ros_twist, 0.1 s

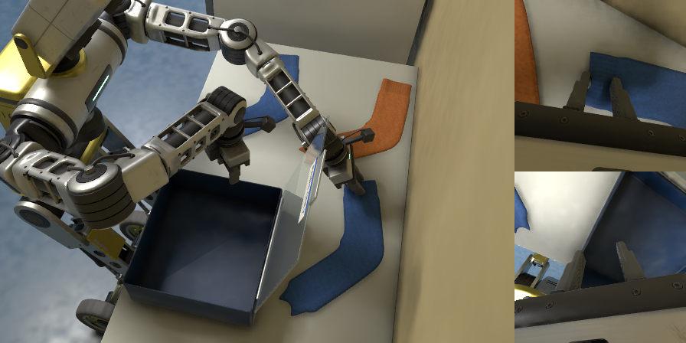R 404 -46 991, -4 3 -100, 69 -72 -5, 47. L 685 87 856, 53 9 -84, 24 -97 5, 31. Base. Camera 654 -688 1953, -16 55 -82, 96 27 0

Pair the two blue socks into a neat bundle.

right_twist: {linear: {x: 0.000, y: 0.000, z: 0.000}, angular: {x: 0.00, y: 0.00, z: 0.00}}
right_gripper: {position: 0.047}
left_twist: {linear: {x: 0.006, y: -0.033, z: -0.002}, angular: {x: 0.00, y: 0.00, z: 0.03}}
left_gripper: {position: 0.023}
cmd_vel: {linear: {x: 0.000, y: 0.000}, angular: {z: 0.00}}
